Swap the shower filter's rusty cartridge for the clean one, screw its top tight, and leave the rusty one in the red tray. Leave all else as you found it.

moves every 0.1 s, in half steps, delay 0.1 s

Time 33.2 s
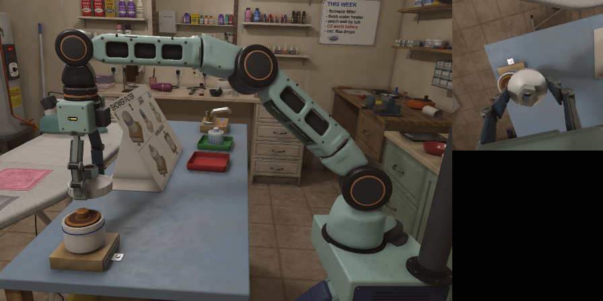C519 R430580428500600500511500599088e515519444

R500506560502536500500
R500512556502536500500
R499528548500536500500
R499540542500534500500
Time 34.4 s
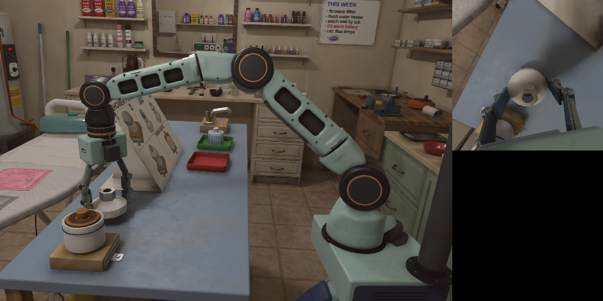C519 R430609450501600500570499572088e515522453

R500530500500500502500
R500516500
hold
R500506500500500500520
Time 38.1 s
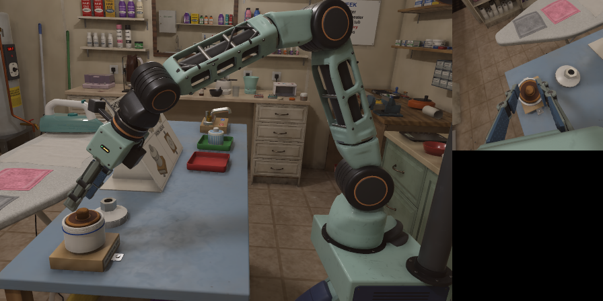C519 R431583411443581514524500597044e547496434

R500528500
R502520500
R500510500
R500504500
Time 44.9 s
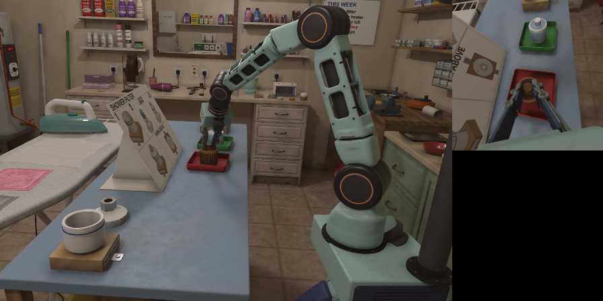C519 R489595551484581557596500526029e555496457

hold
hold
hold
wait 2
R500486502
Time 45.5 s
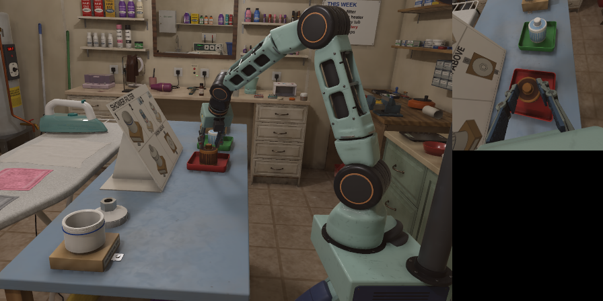C519 R489595551484581557596500526046e555496457

R500470506
R502458526500504500500
R504458552500506500516
R508472580502508500500
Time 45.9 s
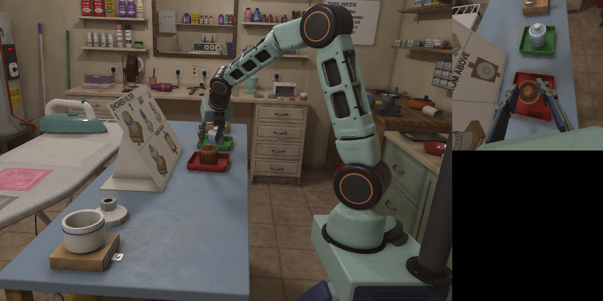C519 R490589555486581557597500525046e556496459

R509490600502510502500
R510496610502510502500
R512496611504510500500
R512496609504510500500
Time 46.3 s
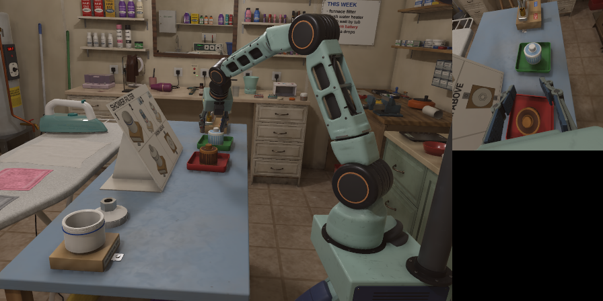C519 R492586577490580559598500518062e550503472

R510498610504510502500
R510498608504512502500
R509496598504510502500
R507498576504506500500
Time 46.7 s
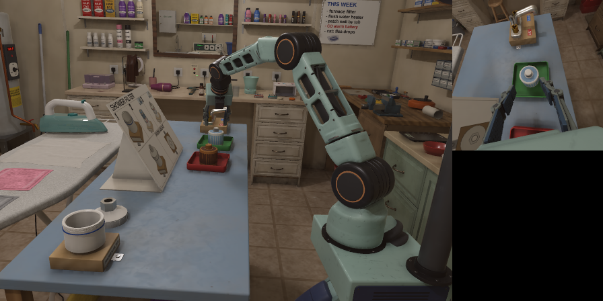C519 R494585600495580560600500509062e545515488

R505498548504504500500
R500498522
R501498508502502502500
hold
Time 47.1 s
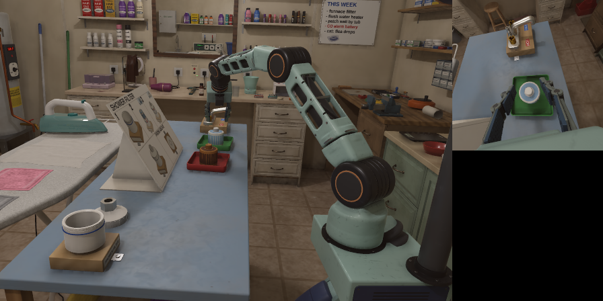C519 R495585609496579561600500507062e544520492

hold
hold
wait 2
R498498500
hold
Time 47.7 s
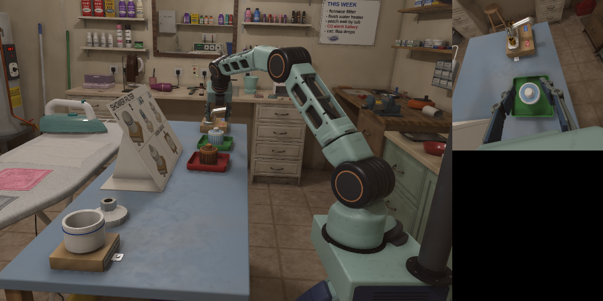C519 R495585610496579562600500506062e544520492

hold
hold
R498508500500500500482
R498516498
R496528498
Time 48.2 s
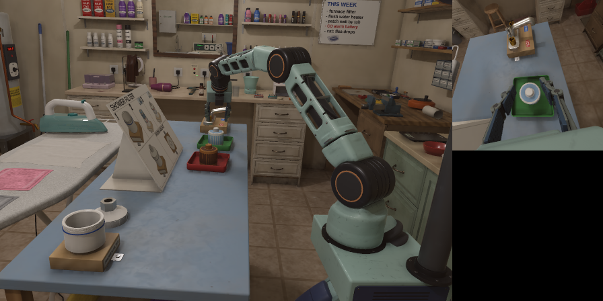C519 R495586609496579562600500506060e543520492

R496534498
R496536498
R496530498
R498520498
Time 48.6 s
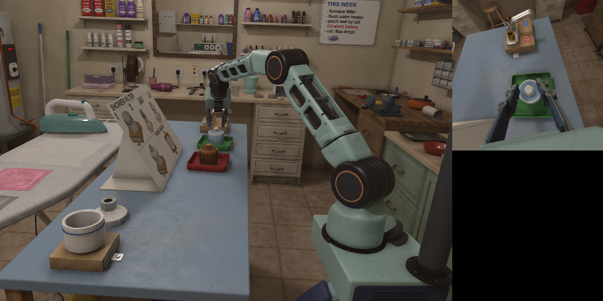C519 R494593609496579562600500506044e542521493

R500510500
hold
hold
R500500500500500500460
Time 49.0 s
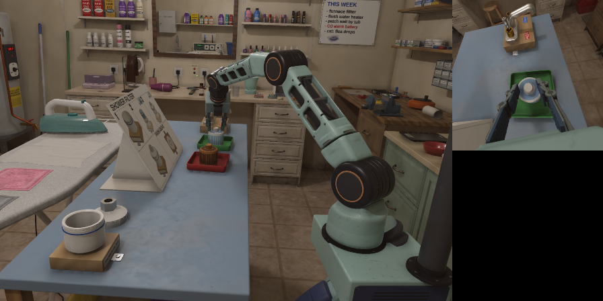C519 R494595609496579562600500506044e542522493

R500500500500500500460
R500500500500500500460
R500500500500500500461
hold
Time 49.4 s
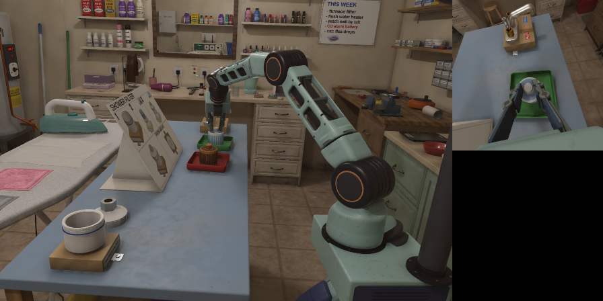C519 R494595609496579562600500506023e542522493

hold
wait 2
R500486500
R500470498
R497448486500496500500
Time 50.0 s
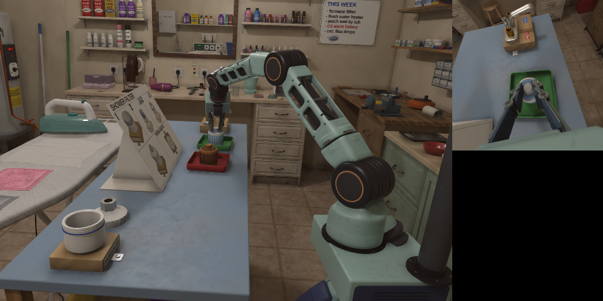C519 R494593609496579562600500506023e542521492

R490436469500492500500
R482440443500490500500
R474450422500486500500
R471458408500482500500
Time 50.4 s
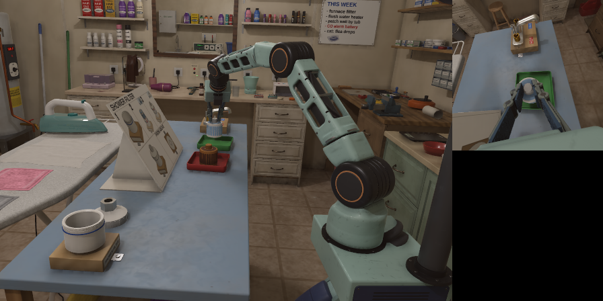C519 R491581600492578562599500513023e546511483

R469460402500482500500
R469462402500482498500
R469466400498482498500
R469472398498480500500
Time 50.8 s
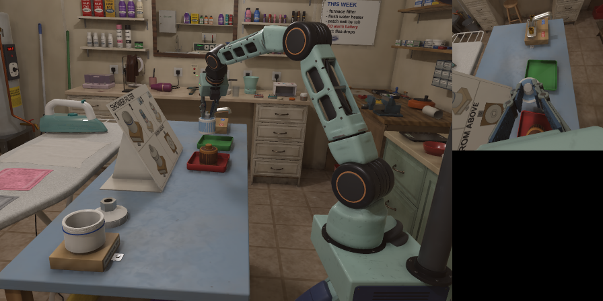C519 R484573579484578561596500527023e553501469

R467480398498480500500
R467484396498482500500
R467486396498482498500
R469486398498482498500
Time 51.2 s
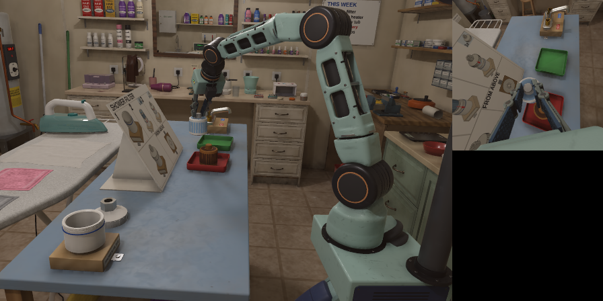C519 R477568556475578557592500540023e559495457

R467488400498482500500
R469486400500482500500
R467486396500480500500
R466486394498480500500
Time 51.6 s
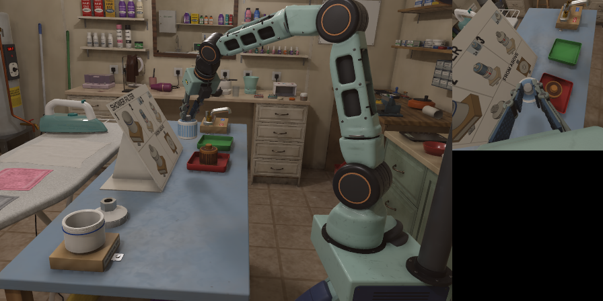C519 R470565533467578553585500553023e565492448

R469488396498480500500
R469486396500482500500
R466486392500480500500
R466486394498480498500
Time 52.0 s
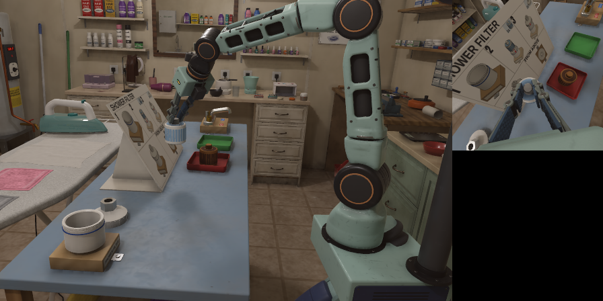C519 R463562510460578548576500565023e570490442

R467486396498480500500
R467490398500482500500
R469494398500482500500
R467500396498482500500
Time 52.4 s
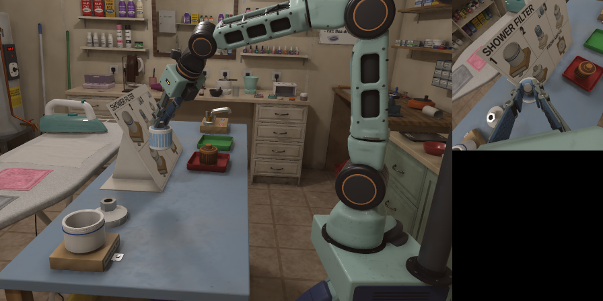C519 R455560487454578541566499575023e572490439

R466508394498480500500
R467512396500480500500
R468512394500480500500
R468512394500480500500
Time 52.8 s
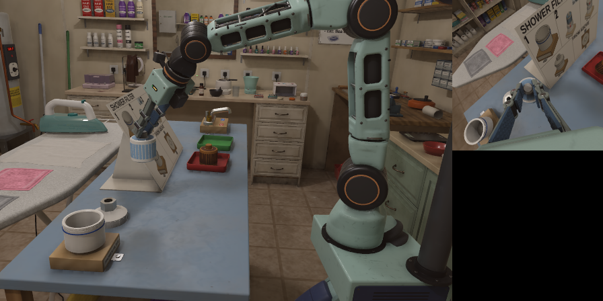C519 R448562464448579534555500584023e570490438

R467512396500480500500
R466512394498480502500
R466512392498480502500
R469510396500480500500
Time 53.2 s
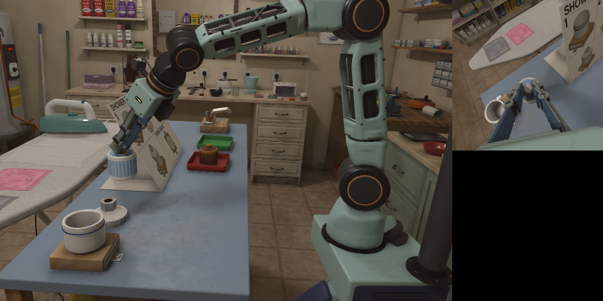C519 R441565441444578526542500591023e563491437

R469512398500480500500
R471516402498482500500
R473516408498484500500
R479514433500488502500e468512500
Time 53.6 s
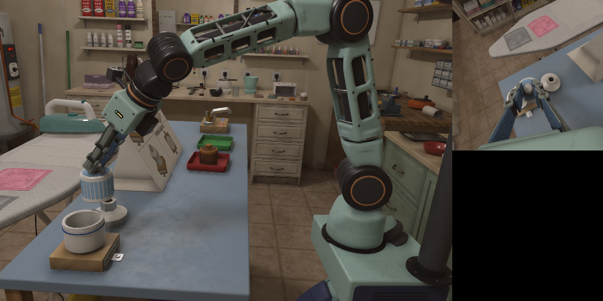C519 R434568419441579518529500596023e554494436

R487510457500490502500e478508504
R495504484e492502501
R500500494
hold
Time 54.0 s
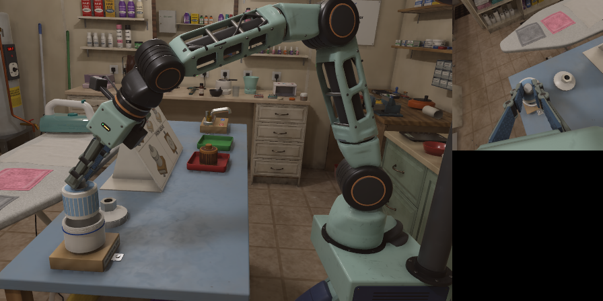C519 R431570411440578515523500597023e551495436

hold
R500504502
R500512500
R500524500
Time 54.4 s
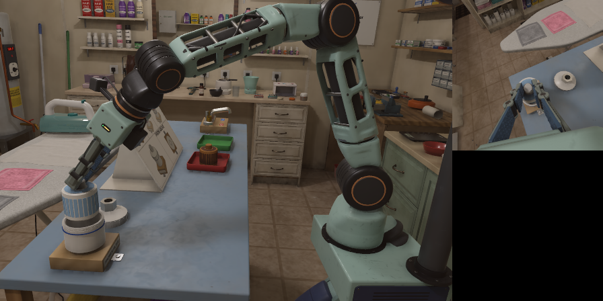C519 R431571411440578515523500597023e551495436

R500534500
R500544500
R500550502
R500548500
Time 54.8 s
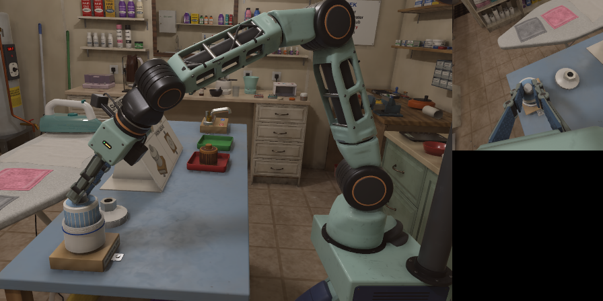C519 R431580411440578515524500597023e548496435

R502542500
R502528500
R500516500
hold
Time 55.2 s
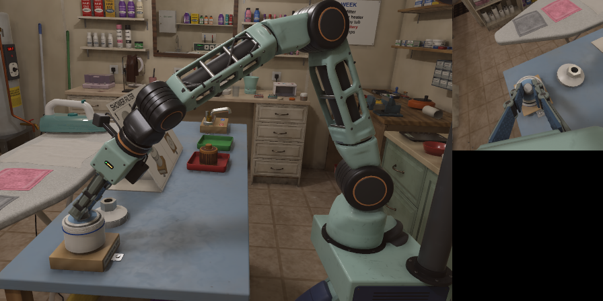C519 R431587411439578515524500597023e546497435

R500504500500500498523
hold
hold
hold
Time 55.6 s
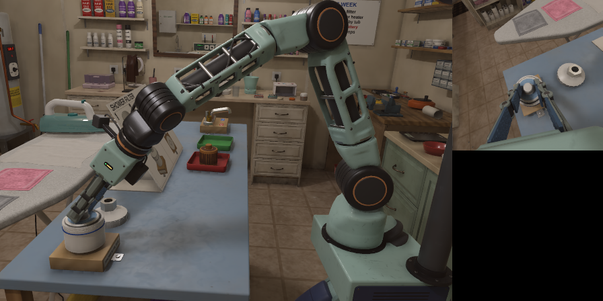C519 R431587411440579515523500597045e546497435

hold
hold
R500488500
R500474504500500500540
R499462516498502496540
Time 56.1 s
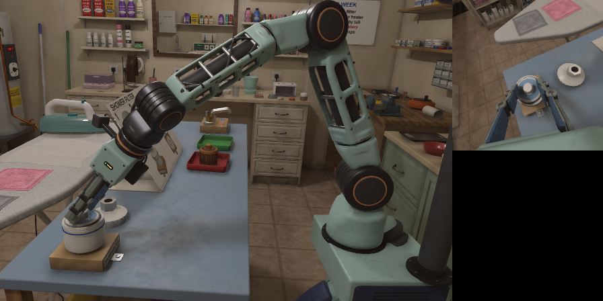C519 R431586411440579515523500597046e547497435

R498462532495506488540
R498476552493510480540
R495492569490510475540
R494502579488512473528
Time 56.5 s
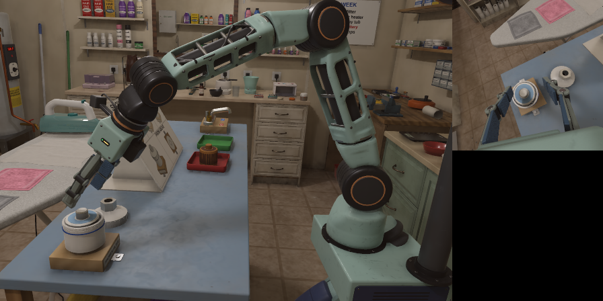C519 R431579419449585514529501596091e545497440

R496506581488514471500
R498512578488514471500
R497522574488514471500
R497540564488514469500
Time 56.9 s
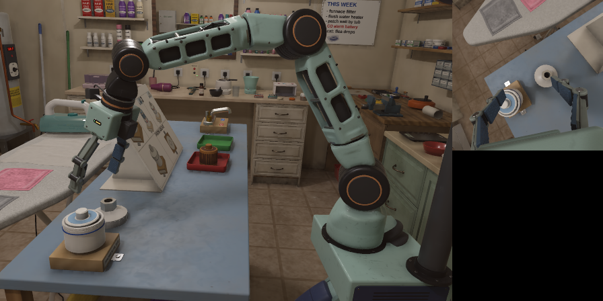C519 R430581437470595509538503592112e534504449

R498554550490514471500
R499562538490514473500
R500560530492512476500
R500548522495508482500
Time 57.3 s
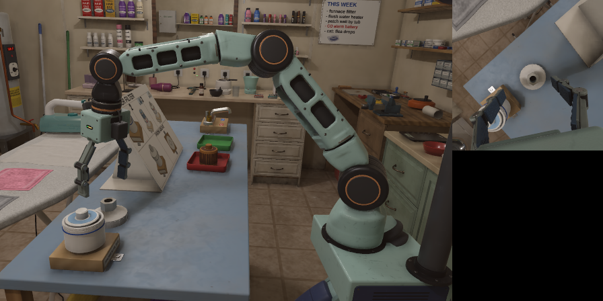C519 R430593447493600502548501588112e520516454

R499528512495506488500
R500512506
hold
hold
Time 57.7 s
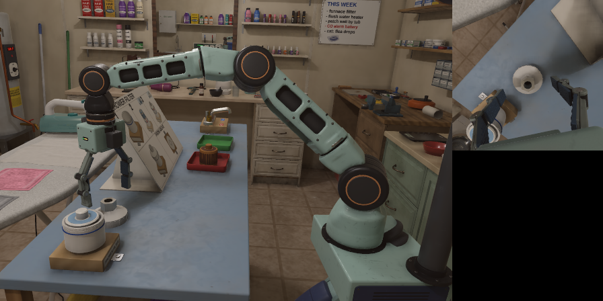C519 R430598450500600500551500586112e517520456

hold
R498510500500500500494
R500522500
R500538500
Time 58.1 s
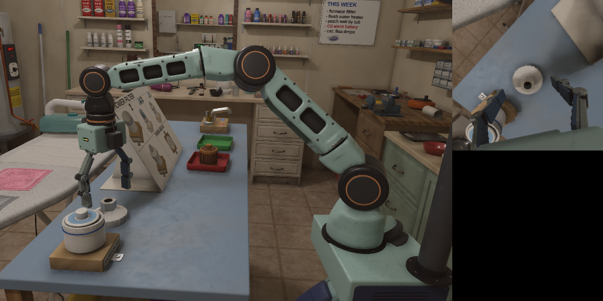C519 R429600450500600500551500586108e516521456

R500546500
R500548500
R500544500
R500530500
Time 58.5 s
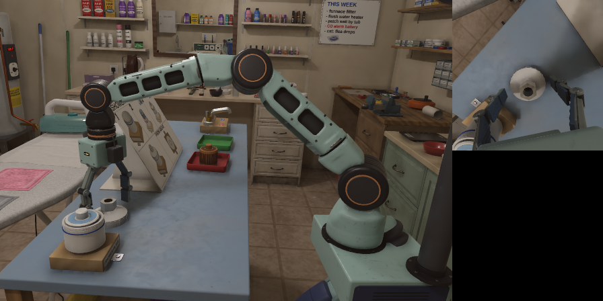C519 R430609450500600500551500586106e515523457

R502516500
hold
hold
hold
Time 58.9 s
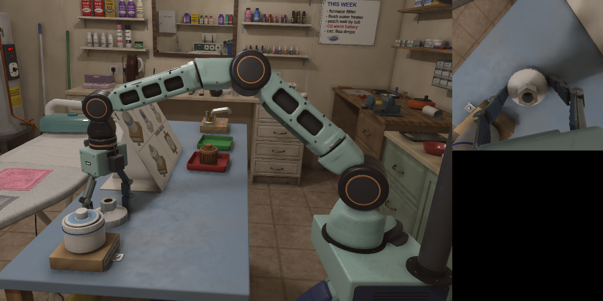C519 R430613450500600500551500586106e515523457

R500500500500500500460
R500500500500500500460
R500500500500500500460
R500500500500500500460
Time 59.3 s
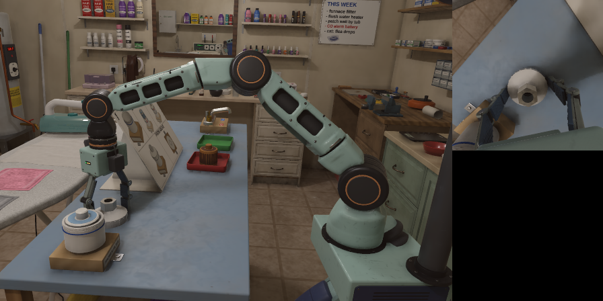C519 R430613450500600500551500586088e515523457

R500500500500500500460
R500500500500500500490
R500500500500500500490
R500500500500500500490
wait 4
R500488500
R500470500
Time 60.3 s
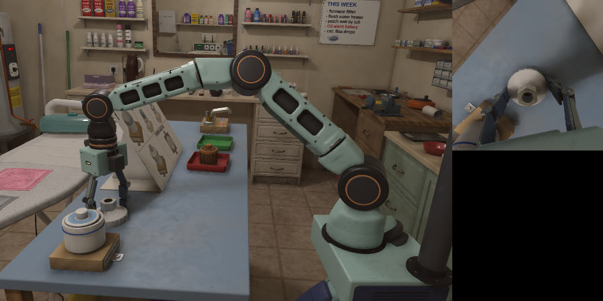C519 R430613450500600500551500586088e515523457

R500446496500496500500
R499430490500490500500
R499424480500482500500
R500422468500474500500
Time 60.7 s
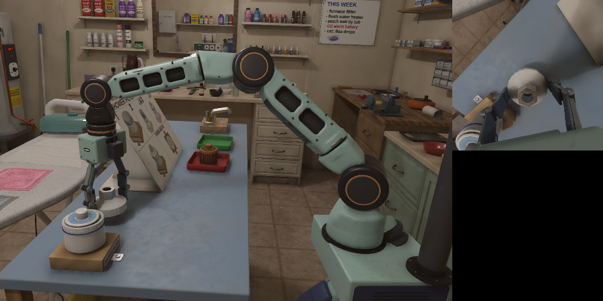C519 R430600448500600500547500588088e517520455

R501428462502468500500
R501430458502466500500
R500444450500464498500
R500460442500464498500
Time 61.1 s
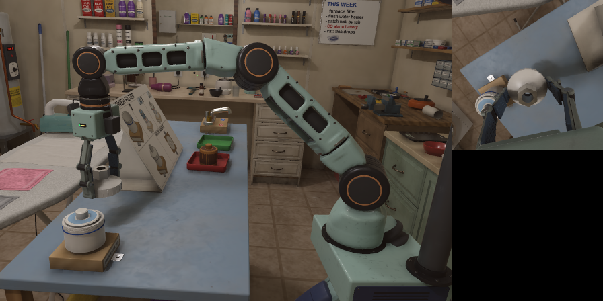C519 R430584439500600500524500597088e516519450

R499480432500466500500
R501492424500466500500
R500500420500466500500
R499504424498468500500
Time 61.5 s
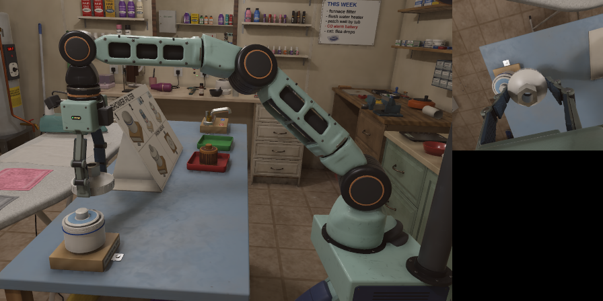C519 R430580424500600501497499600088e514521443

R500514438498474500500
R501524456500480500500
R500532474
R499536490498496500500
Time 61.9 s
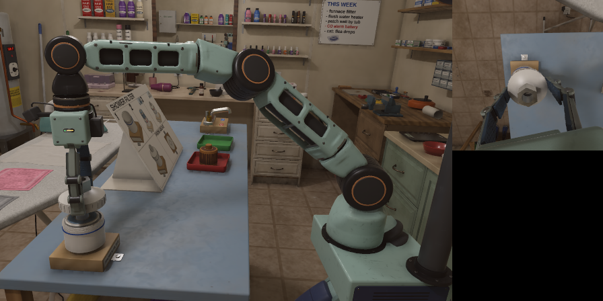C519 R430584412500600501478499598088e512522439

R500532500
R500524502
R500514500
R500508500
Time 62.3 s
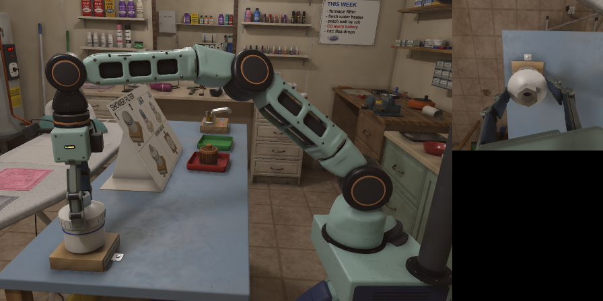C519 R430590411500600499478501597088e512523440

R498504500
hold
hold
R498504500502544500500
R498504500502590500500
